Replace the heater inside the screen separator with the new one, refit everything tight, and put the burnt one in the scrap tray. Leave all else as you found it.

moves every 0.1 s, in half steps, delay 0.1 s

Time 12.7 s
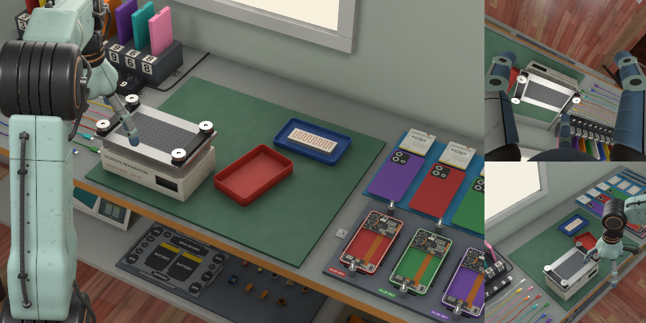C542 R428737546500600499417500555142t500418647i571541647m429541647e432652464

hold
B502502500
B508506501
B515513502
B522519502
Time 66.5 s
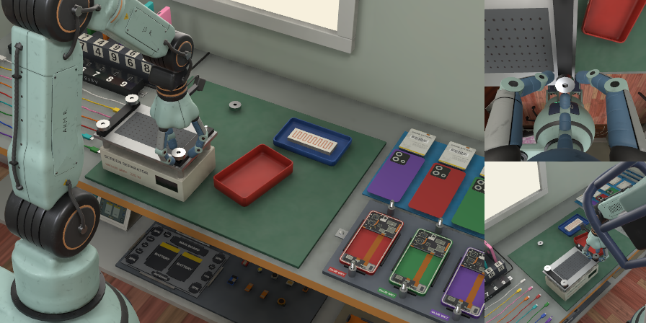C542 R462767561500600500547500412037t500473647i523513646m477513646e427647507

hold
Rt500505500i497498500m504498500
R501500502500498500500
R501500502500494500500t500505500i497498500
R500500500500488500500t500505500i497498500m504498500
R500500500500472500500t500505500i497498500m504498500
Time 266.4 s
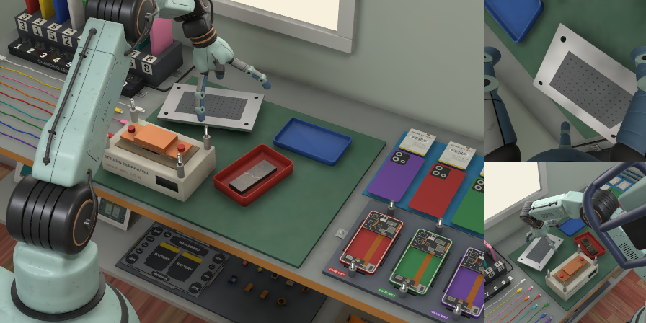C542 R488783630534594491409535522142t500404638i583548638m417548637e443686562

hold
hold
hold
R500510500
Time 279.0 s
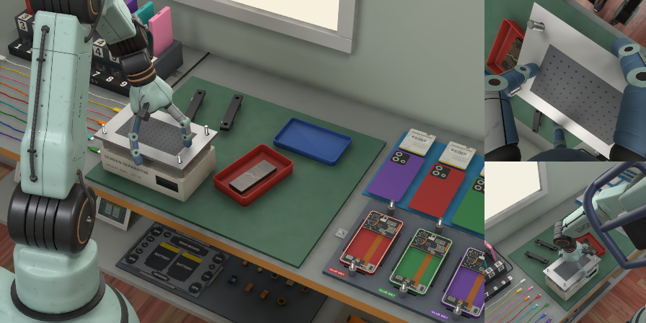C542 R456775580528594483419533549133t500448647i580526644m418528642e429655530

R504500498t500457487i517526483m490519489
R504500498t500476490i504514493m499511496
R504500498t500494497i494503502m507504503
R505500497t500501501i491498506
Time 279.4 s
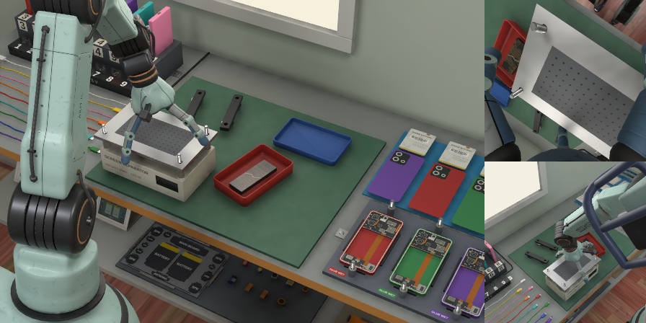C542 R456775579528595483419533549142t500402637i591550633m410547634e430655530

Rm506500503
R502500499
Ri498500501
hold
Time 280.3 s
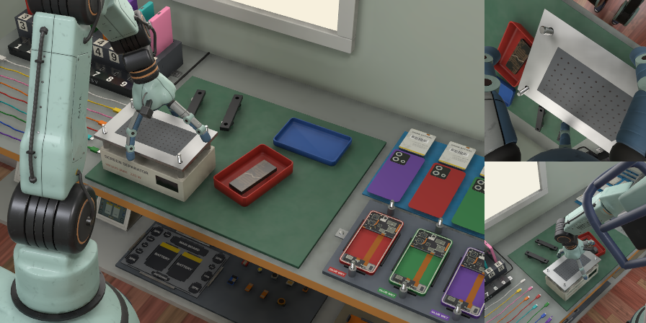C542 R457770579528595483419532549142t500404638i583548638m417548638e429653526

R500458500
R500470500
R500484500500500500500
hold
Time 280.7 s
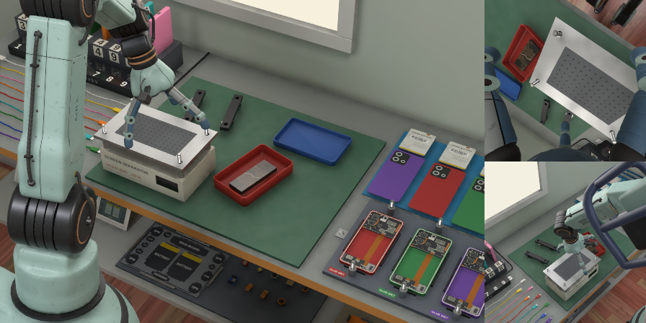C542 R457763579528595483419532549142t500404638i583548638m417548638e428652522

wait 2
Rt500501500
Rt500504503i497498503m503498503
Rt500509506i492495506m508496506
Rt500512508i489494508m511494508
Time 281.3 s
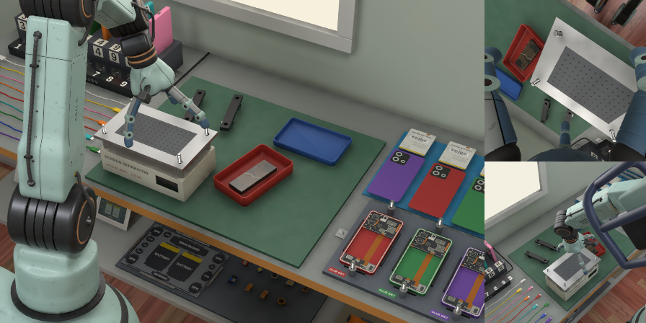C542 R457763579528595483419532549142t500408641i581547640m419546640e428652522

Rt500510506i490494507m510495507
hold
Ri497498502
hold
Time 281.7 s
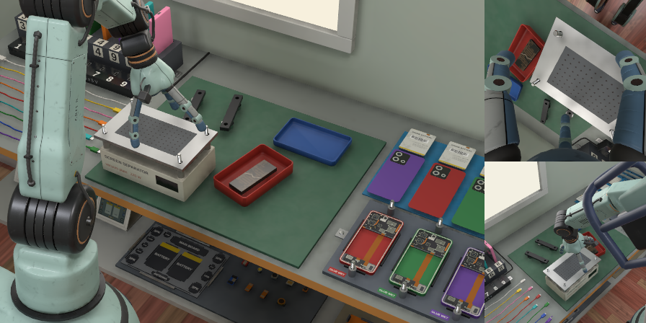C542 R457763579528595483419532549142t500418647i571541647m429541647e428652522

hold
R508498514t500512500i490494500m510494500
R518498529i489494500
R521498534501500502500m509494499
R521500534t500507499i491495499m508495499
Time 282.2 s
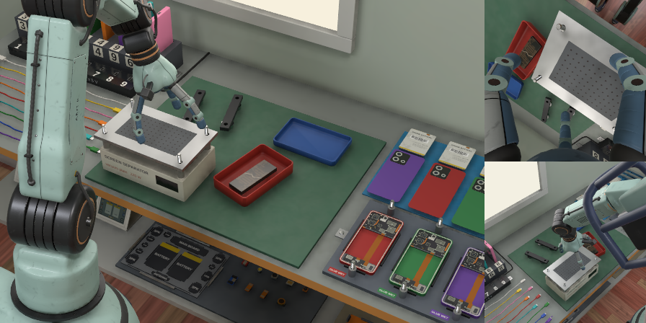C542 R459763583527595483419532549127t500429647i562536647m438536647e429653526

R521498534502498504500t500506500i491495500m509494500
R520498537503496505500t500506500i490494500m510494500
R522498540503496505500t500506500i490494500m511494500
R524498539503496505500t500507500i490494500m510494500
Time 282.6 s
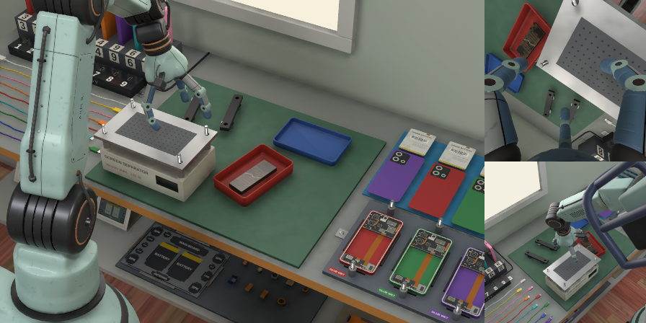C542 R464763591524596485417529548106t500436647i552530647m448530647e432656531

R524498539504496507500t500508500i490494500m510494500
R524498539504494507500t500508500i490494500m511494500
R524498539504494507500t500508500i490494500m511494500
R525498541504492507500t500508500i490494500m511494500
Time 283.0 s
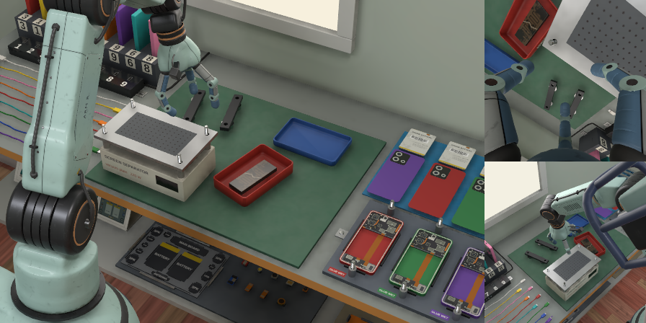C542 R469762600520597488414523545082t500445647i540523647m460523647e435660536

R525500541505492509500t500509500i489494500m511494500
R524504539505490509500t500511500i491495500m505498500
R524508539505490509500t500512500i495497500m505497500
R523514538503490510500t500512500i497498500
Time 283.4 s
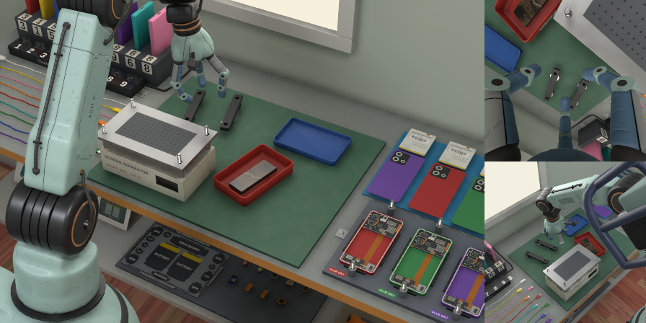C542 R474763609514599492410516540058t500456647i529517647m470517647e439665542

R522520536505490509500t500502500
R521524534504490507500t500509497i486492495m514492495
R517526532504490507500t500505500i499500500m501500500
R517532527504490507500t500512497i489493495m511493495
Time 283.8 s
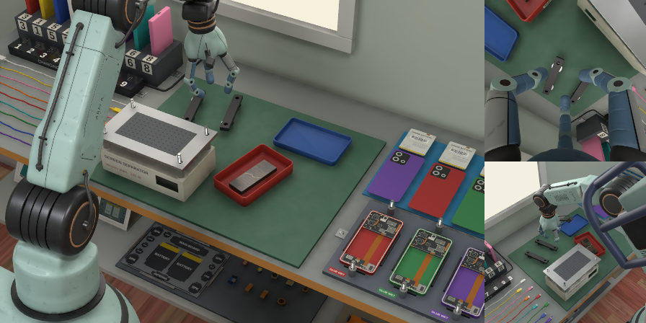C542 R478767617507600495406509533040t500466646i522513645m478513645e444671548

R515534524506492506500t500501501i506504502m494503502
R515536524506494506500
R512536523503494505500
R512534523502496504500i504502501
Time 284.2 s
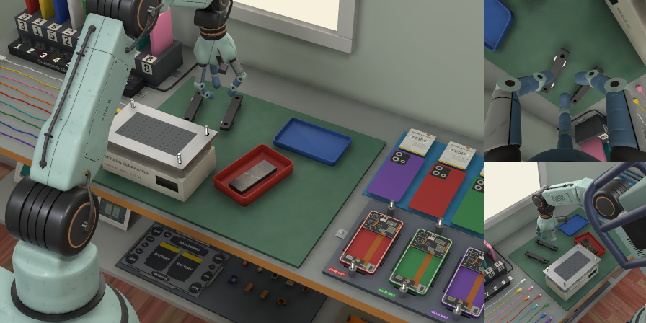C542 R482775623502600498404503528042t500470646i524514646m475514646e448678553

R513534520504496503500
R512532518m499501500
R510528518501498502500
R507524517
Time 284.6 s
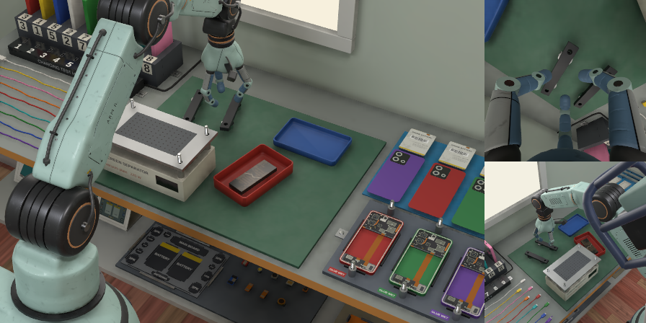C542 R484782628500600500403501525045t500469646i527515646m473515646e450684557

R508524514
R507522512
R504514507
R502504504
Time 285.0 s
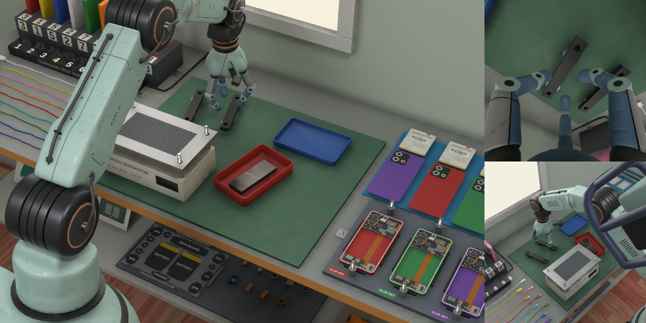C542 R486787631500600500403500525046t500469646i527515646m473516646e452689560

hold
hold
R500514500
R501528497
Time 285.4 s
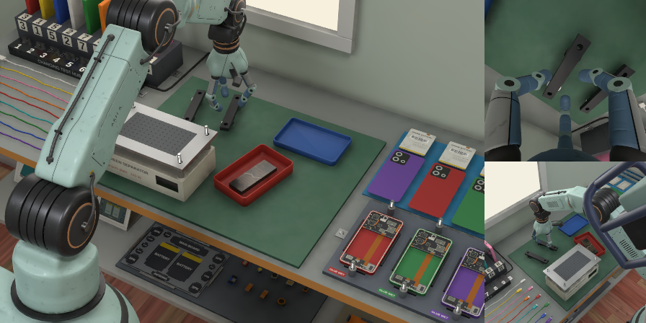C542 R486788631500600500403500525046t500469646i527515646m473516646e452689560

R502532499500502500500
R500528500
R500518500
hold
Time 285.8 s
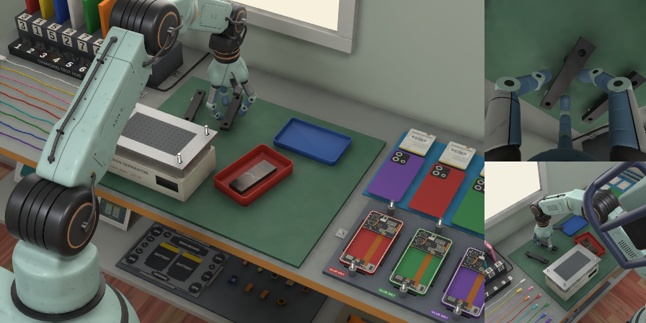C542 R486794631500600500403500526046t500469646i527515646m473516646e453692562

hold
R500500500t500505500i495497500m505497500
R500502500t500511500i490494500m510494500
Rt500511500m510494500
Rt500503499i496497498m504498498
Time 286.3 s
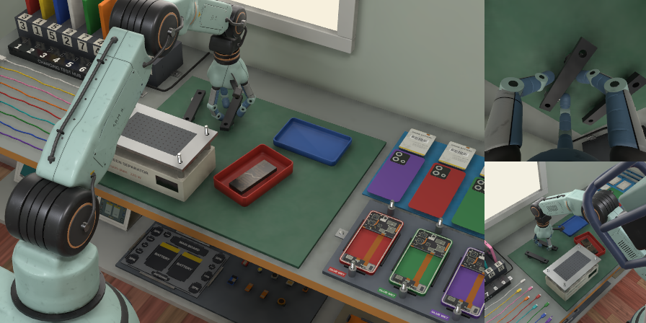C542 R486794631500600500403500526031t500477647i520512647m480512647e453692562

Rt500505497i493496496m506496496
hold
Rt500507497i495496498m505495498
Rt500506498i495496498m505496498
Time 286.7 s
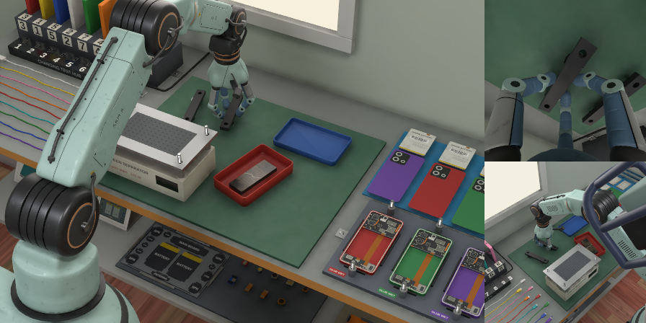C542 R486794631500600500403500526026t500477646i516511645m483511644e453692562

hold
hold
Ri497496499m503496499
R500496500
